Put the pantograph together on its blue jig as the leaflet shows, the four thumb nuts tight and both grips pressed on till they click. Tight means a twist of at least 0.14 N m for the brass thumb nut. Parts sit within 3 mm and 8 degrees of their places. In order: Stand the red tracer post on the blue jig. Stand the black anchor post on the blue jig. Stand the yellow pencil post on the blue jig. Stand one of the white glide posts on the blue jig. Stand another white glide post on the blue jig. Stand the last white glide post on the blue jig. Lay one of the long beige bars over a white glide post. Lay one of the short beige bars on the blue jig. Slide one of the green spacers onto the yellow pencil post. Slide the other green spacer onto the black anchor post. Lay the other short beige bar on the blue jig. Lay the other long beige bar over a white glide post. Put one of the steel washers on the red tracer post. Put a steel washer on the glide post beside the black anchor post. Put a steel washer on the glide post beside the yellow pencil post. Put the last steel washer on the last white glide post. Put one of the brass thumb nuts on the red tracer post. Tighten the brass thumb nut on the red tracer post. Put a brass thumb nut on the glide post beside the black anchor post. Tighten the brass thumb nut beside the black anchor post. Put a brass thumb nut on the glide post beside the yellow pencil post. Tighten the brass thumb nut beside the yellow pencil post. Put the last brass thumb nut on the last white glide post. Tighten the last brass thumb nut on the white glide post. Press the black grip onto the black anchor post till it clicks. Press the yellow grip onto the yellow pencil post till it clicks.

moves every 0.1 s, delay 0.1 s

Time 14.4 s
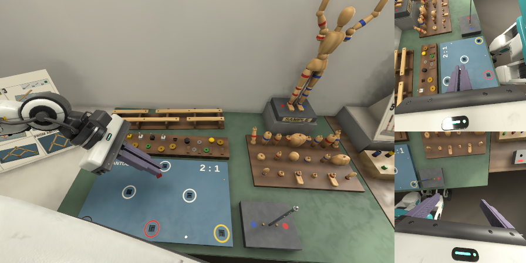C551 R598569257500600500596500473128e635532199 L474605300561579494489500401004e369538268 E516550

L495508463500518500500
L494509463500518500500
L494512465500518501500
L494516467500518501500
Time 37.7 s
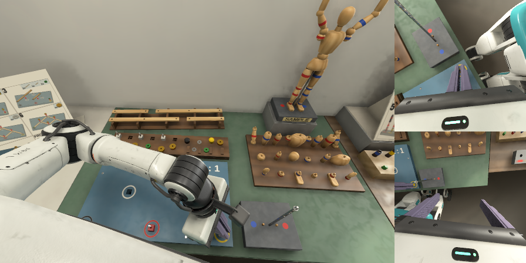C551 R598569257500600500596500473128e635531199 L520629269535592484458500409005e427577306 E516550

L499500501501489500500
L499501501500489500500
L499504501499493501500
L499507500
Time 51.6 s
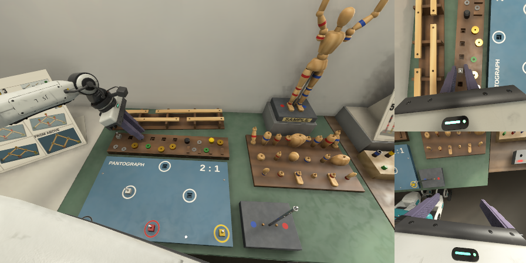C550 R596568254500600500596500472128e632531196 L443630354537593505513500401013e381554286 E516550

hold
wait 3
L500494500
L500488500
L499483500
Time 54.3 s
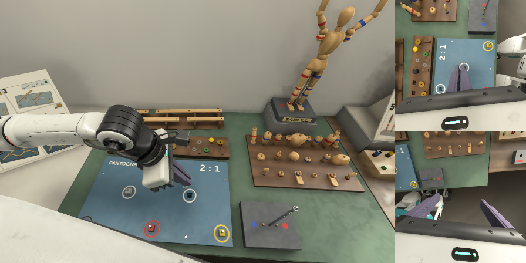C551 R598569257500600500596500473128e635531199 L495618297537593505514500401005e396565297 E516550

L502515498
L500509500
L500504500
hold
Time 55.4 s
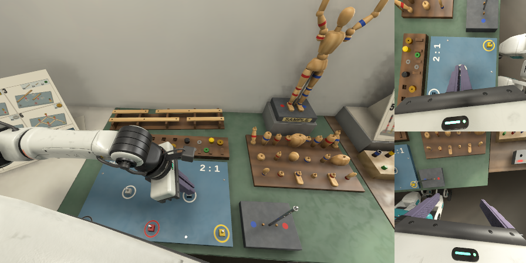C551 R598569257500600500596500473128e635532199 L496625296537593505514500401005e396567296 E516550

L500510500
L499510500
L500508500
L500507500
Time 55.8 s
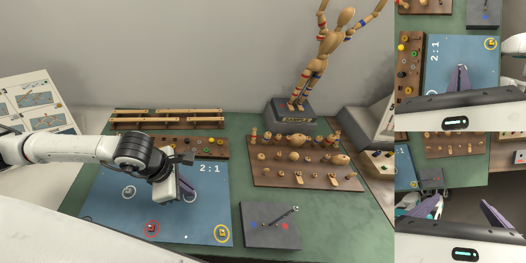C551 R598569257500600500596500473128e635532199 L496629296537593505514500401005e396569295 E516550

L500506500
L500504500
hold
hold
L500501500500500500523
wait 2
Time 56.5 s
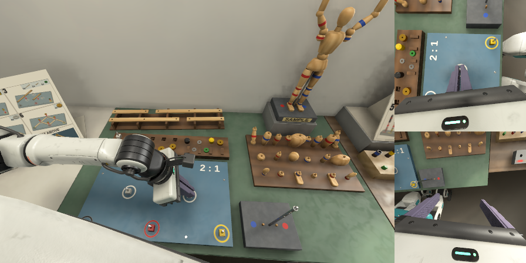C550 R596568254500600500596500472128e632531196 L495630294537593505513500401005e395569293 E516550

hold
hold
hold
L500494500
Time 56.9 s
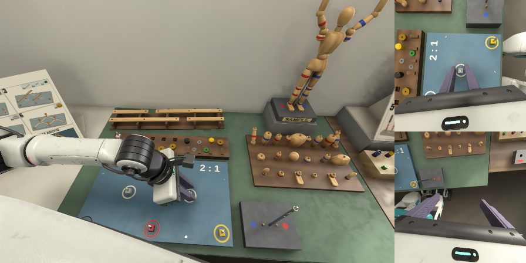C551 R598569257500600500596500473128e635532199 L496631296537593505514500401028e396570294 E516550

L500484500
L495476504500497500500e496486505
L486472512500491500500
L475474521500487500500
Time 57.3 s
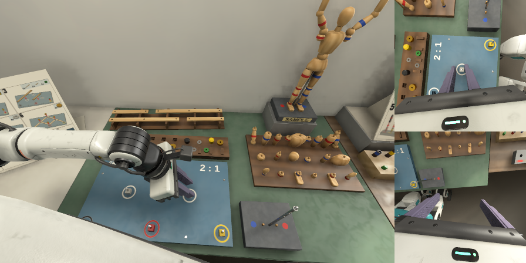C551 R598569257500600500596500473128e635532199 L493622299537593508520500402028e393564295 E516550

L466481528500485500500
L461487533499483500500
L459492535499482500500
L458494535500482500500
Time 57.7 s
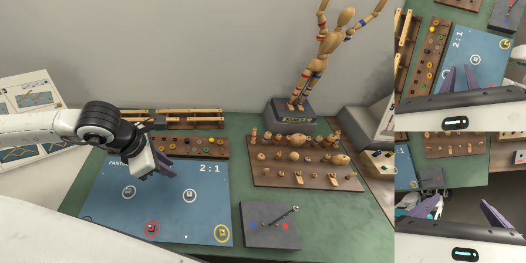C551 R598569257500600500596500473128e635532199 L477615312534593516544499410028e380553286 E516550

L458495535501483501500
L458497535501483501500
L457499534500482500500
L457500534500482500500
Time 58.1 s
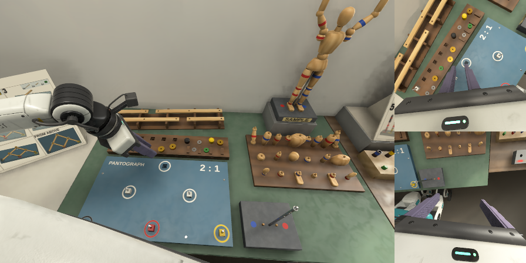C551 R598569257500600500596500473128e635532199 L460614326529593524564500423028e374546278 E516550

L457500535500482500500
L457502535500483500500
L457503534500483501500
L458505533501482501500
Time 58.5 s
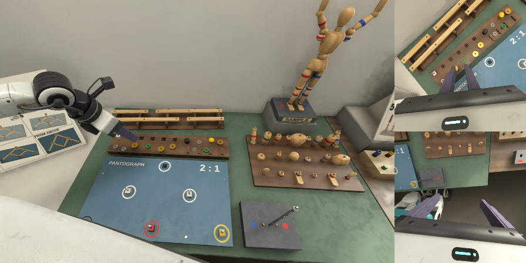C551 R598569257500600500596500473128e635532199 L441614341522593530582499443028e371541272 E516550

L457507533501482501500
L461510530500484500500
L468514525500486500500
L478516517501490501500
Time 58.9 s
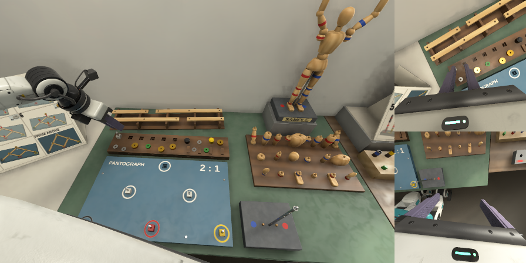C551 R598569257500600500596500473128e635532199 L422619356513593535595499468028e371541272 E516550

L491516508501495501500
L499512502
L500506500
hold
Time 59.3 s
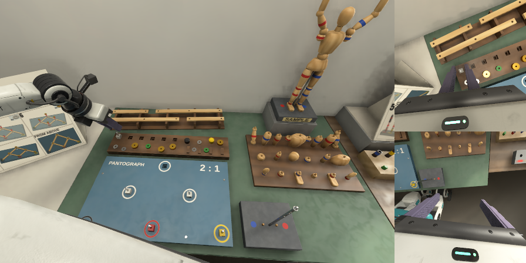C551 R598569257500600500596500473128e635532199 L419624358510593536596500473028e371543273 E516550

hold
hold
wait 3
L500512499
L500522499
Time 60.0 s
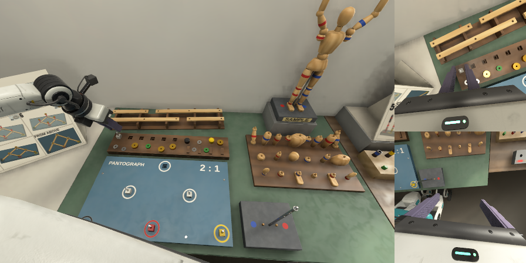C551 R598569257500600500596500473128e635532199 L419624358510593536596500473028e371543273 E516550

L500518499
L500507500
hold
hold
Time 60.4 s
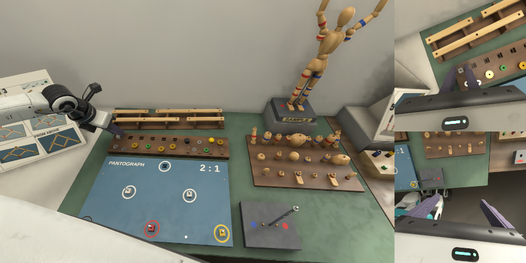C551 R598569257500600500596500473128e635531199 L419631358510593536596500473028e372545274 E516550

L500500500500500500472
hold
hold
hold
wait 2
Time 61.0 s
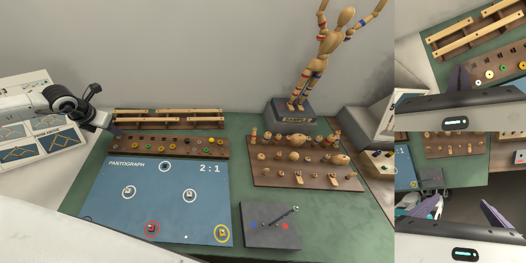C551 R598569257500600500596500473128e635532199 L419631358510593536596500473005e372545274 E516550

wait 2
L500494500
L500488500
L500481500
L501476499
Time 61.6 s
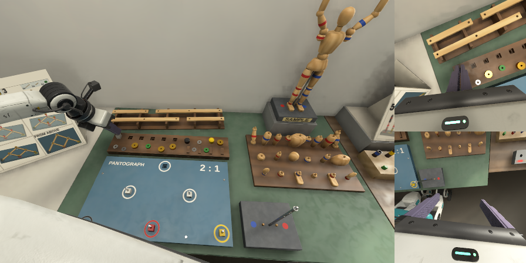C551 R598569257500600500596500473128e635532199 L419628358510593536596500473005e372544273 E516550

L503469498
L508464495
L521466486
L534473478
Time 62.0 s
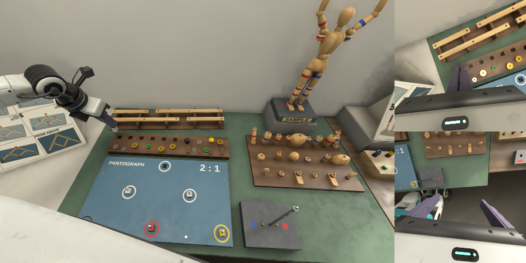C551 R598569257500600500596500473128e635531199 L421615356510593536596500473005e371541272 E516550

L540481474
L543489472e506505513
L545495471
L545500471
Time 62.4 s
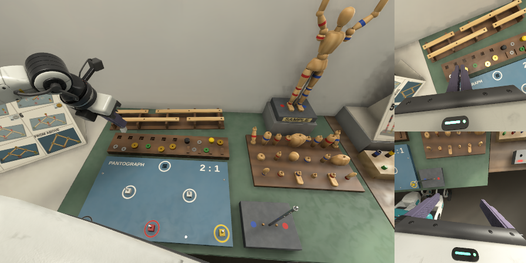C551 R598569257500600500596500473128e635532199 L438606345510593536596501473005e372541275 E516550

L545505471
L544510471
L542517472
L539523474
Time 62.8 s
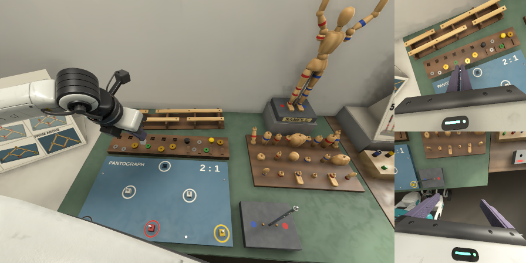C551 R598569257500600500596500473128e635531199 L458608333510593536596500473005e380550285 E516550

L529527481
L518529488
L509525494e506510501
L503518499
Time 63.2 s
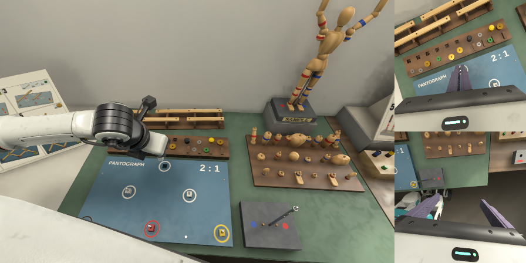C551 R598569257500600500596500473128e635531199 L471619324510593536596501473005e389561293 E516550

L500509500
L499504500
hold
L500500500
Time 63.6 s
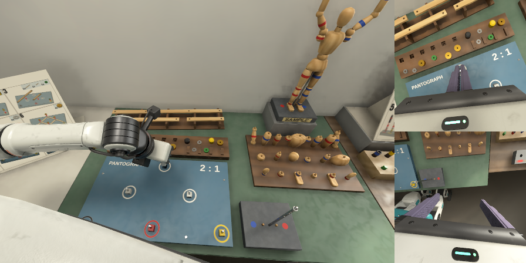C550 R596569254500600500596500472128e632531195 L470624322511593536596500471005e388562291 E516550

hold
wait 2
L500502500
L500505500
L500508500
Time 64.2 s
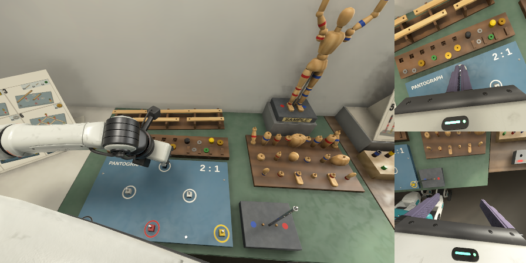C550 R596569254500600500596500472128e632531195 L470624322511593536596500471005e388562291 E516550

L500510500
L500510500
L500508500
L500507500
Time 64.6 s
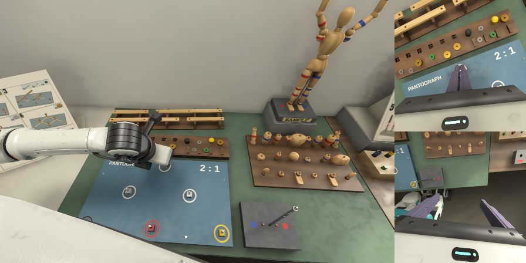C550 R596569254500600500596500472128e632531195 L470629322510593536596500471005e389564290 E516550

L500506500
L500504500
hold
hold
L500501500500500500534
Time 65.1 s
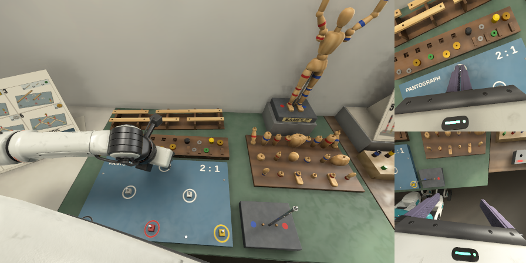C550 R596569254500600500596500472128e632531196 L470630322511593536596500471005e389564290 E516550

hold
hold
hold
hold
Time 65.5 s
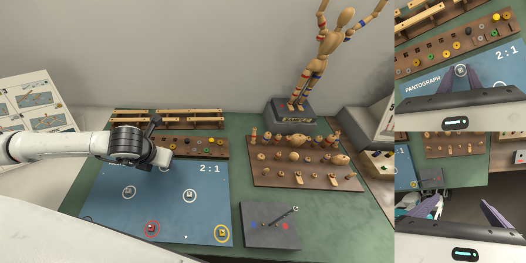C550 R596569254500600500596500472128e632531195 L470630322511593536596500471039e389564290 E516550

hold
L500494500
L499484500
L498477502499502500500
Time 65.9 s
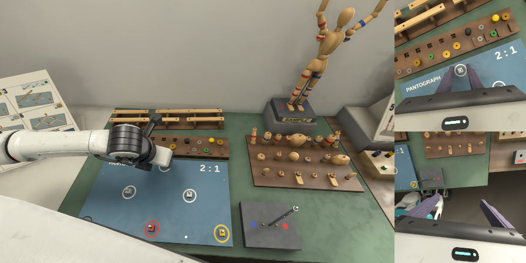C550 R596569254500600500596500472128e632531195 L470628322511593536596500471039e389564290 E516550

L498474505497508501500
L494476513496513502500
L490482520496516502500
L488487524495517502500
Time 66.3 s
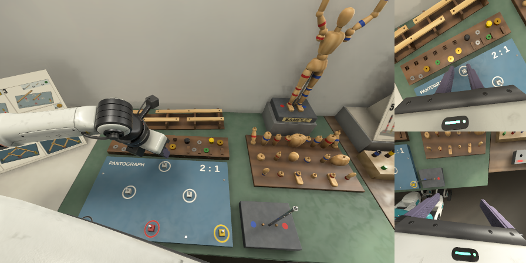C550 R596569254500600500596500472128e632531195 L468618326514594530591501458039e386558291 E516550

L487490526495517502500
L486493528496517503500
L485495528496518503500
L485497528496518503500
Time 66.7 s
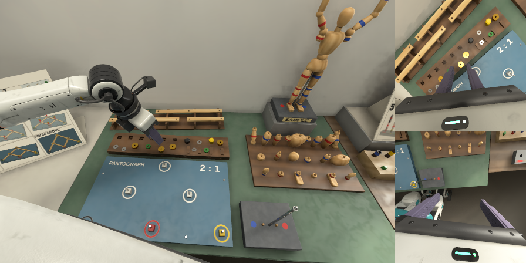C550 R596569254500600500596500472128e632531195 L462614338516597519577500436039e384552291 E516550

L484498528497517504500
L484500528498517505500
L485501528498518505500
L484502528498518505500
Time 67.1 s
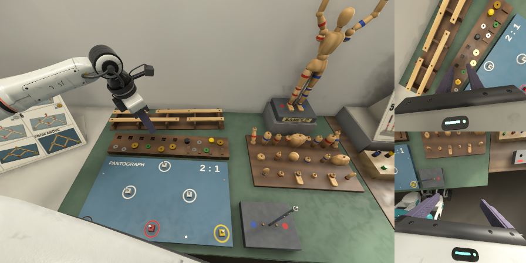C550 R596569254500600500596500472128e632531195 L455613350515598510557500418039e387552295 E516550

L484503529498517505500
L484505529498517505500
L484507528499518505500
L484509527499518505500
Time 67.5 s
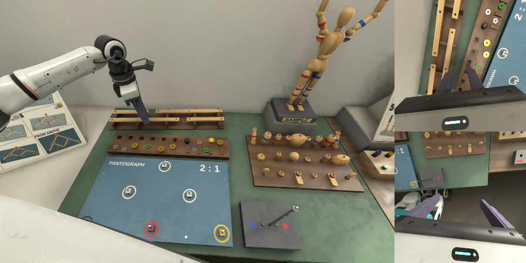C550 R596569254500600500596500472128e632531195 L448615363510600502533499406039e395552301 E516550

L484512527500517506500
L486516523500516506500
L491518517501514505500
L494518510501510503500
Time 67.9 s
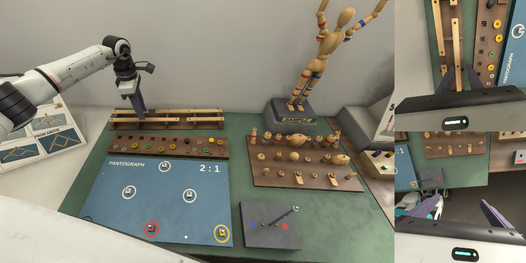C550 R596569254500600500596500472128e632531195 L442622374501600499505499400039e407552308 E516550

L497516504501505502500
L499512501501502501500
L500506500
L500502500
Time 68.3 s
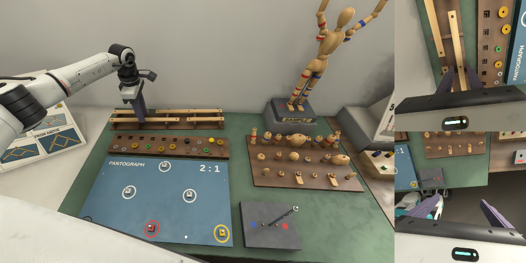C550 R596569254500600500596500472128e632531195 L441627375500600500500500400039e408554308 E516550

hold
hold
hold
L500505500
L501510499
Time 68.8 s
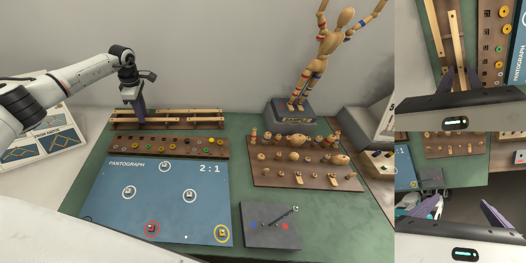C550 R596569254500600500596500472128e632531195 L441628375500600500500500400039e408554308 E516550

L501509499
L500504500
L500501501
hold
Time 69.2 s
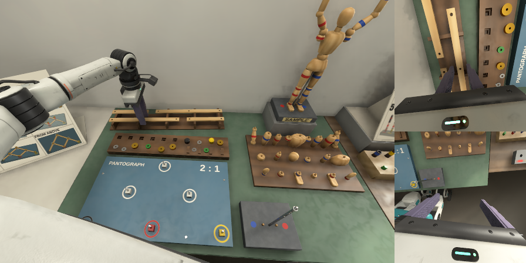C550 R596569254500600500596500472128e632531195 L441631375500600500500500400039e408555308 E516550

hold
L500500500500500500461
hold
hold
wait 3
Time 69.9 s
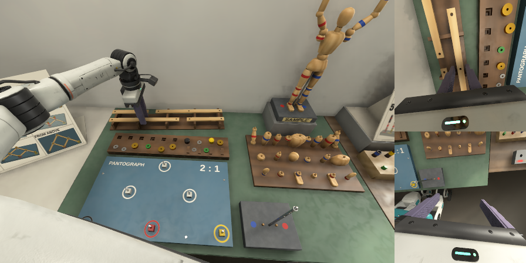C550 R596569254500600500596500472128e632531195 L441631375500600500500500400022e409555308 E516550

hold
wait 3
L500490500
L500480498500499500500
L500474488500495500500
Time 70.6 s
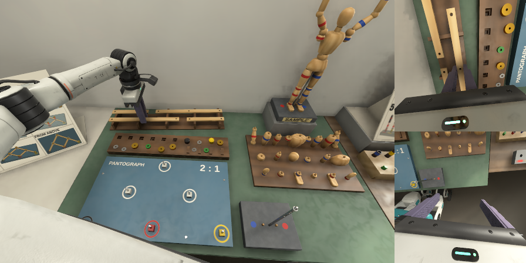C550 R596569254500600500596500472128e632531195 L441628375500600500501500400019e407554308 E516550

L501473475500492500500
L501477464499489500500
L501484455499488500500
L501489451499488499500
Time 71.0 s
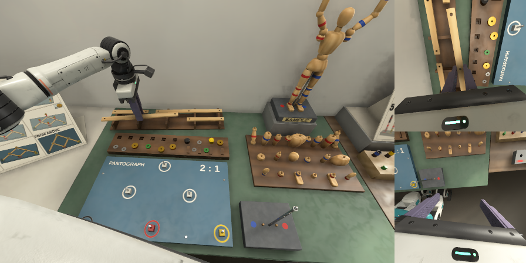C550 R596569254500600500596500472128e632531195 L442617363500600501514501401019e395551301 E516550

L501493450498488499500
L502495450498487500500
L502497449499487500500
L502499449499488500500
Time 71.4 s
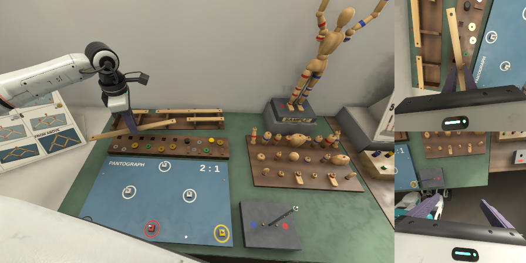C550 R596569254500600500596500472128e633531196 L442614341500600501533501405019e383549291 E516550

L502501449498488499500
L501502450498488499500
L502504450499488500500
L502507450499487500500
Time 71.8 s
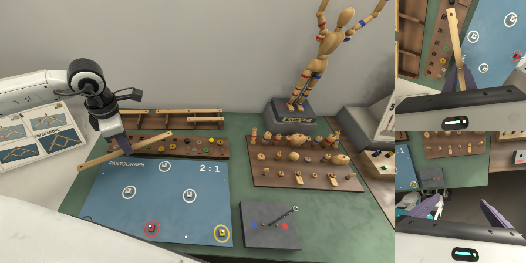C550 R596569254500600500596500472128e632531195 L443614322500600501547501412019e377546284 E516550

L502509452499488500500
L502513460499489499500
L501517469499491499500
L500517483499495500500
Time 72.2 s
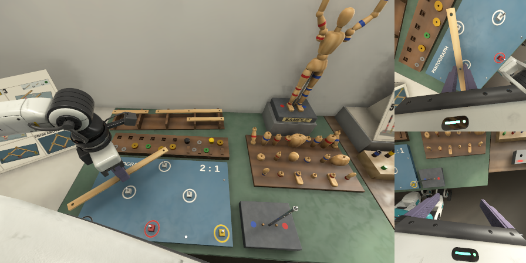C550 R596569254500600500596500472128e632531196 L443618302500600501563501422019e372544277 E516550

L500514495
L500509500
hold
hold
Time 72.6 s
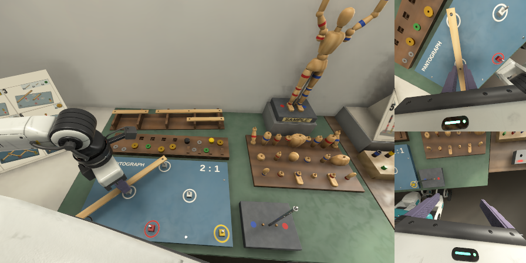C550 R596569254500600500596500472128e632531195 L443624297500600500566500425019e372545276 E516550

L500500500
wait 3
L500501500
L500503500
L500505500
L500505500500499500500
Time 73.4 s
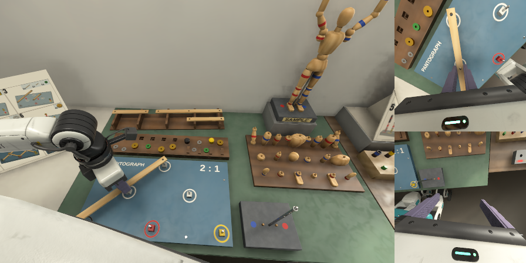C550 R596569254500600500596500472128e632531195 L443625297500600500566500425019e372546276 E516550

L500504500500500500500
L500503500
L500503500
L500504500
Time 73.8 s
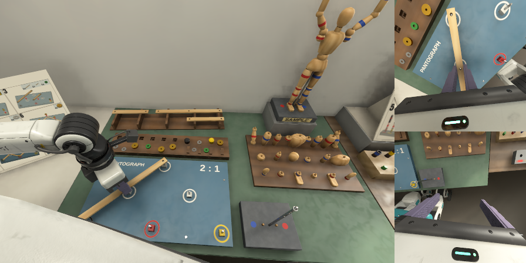C550 R596569254500600500596500472128e632531195 L443627297500600500566500425019e372546276 E516550

L500509500
L500512500
L500510500
L500506500
